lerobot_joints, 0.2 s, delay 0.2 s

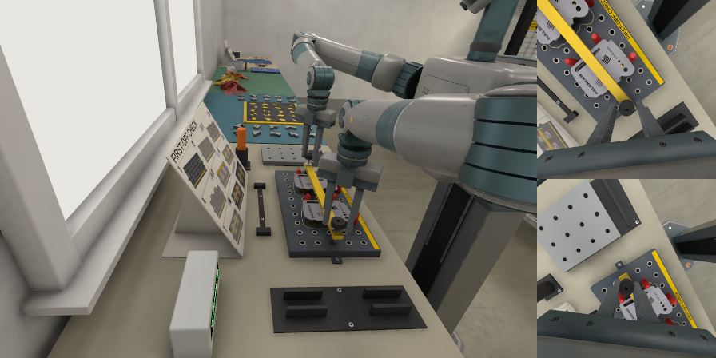R joints 104 42 -105 139 -87 78 -135, 408 -170 80, 0 1 -100, -76 64 1, 30. L joints 105 45 -109 139 91 -76 153, 410 190 68, 0 0 -100, -87 50 0, 46. Torso joints 687. Base. Camera 641 722 485, -9 -87 -49, -100 7 6
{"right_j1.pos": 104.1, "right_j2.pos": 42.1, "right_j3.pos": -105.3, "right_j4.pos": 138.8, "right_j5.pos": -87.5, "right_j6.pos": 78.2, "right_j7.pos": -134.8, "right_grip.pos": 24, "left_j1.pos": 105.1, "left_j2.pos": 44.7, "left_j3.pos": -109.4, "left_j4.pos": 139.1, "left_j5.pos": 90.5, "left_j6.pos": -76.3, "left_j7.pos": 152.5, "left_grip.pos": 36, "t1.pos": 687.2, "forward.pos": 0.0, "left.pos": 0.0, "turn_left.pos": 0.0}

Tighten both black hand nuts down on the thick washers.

{"right_j1.pos": 102.7, "right_j2.pos": 41.9, "right_j3.pos": -105.9, "right_j4.pos": 138.8, "right_j5.pos": -89.4, "right_j6.pos": 77.8, "right_j7.pos": -134.4, "right_grip.pos": 16, "left_j1.pos": 105.1, "left_j2.pos": 44.7, "left_j3.pos": -109.4, "left_j4.pos": 139.1, "left_j5.pos": 90.5, "left_j6.pos": -76.3, "left_j7.pos": 152.5, "left_grip.pos": 36, "t1.pos": 687.2, "forward.pos": 0.1, "left.pos": -0.1, "turn_left.pos": 0.0}
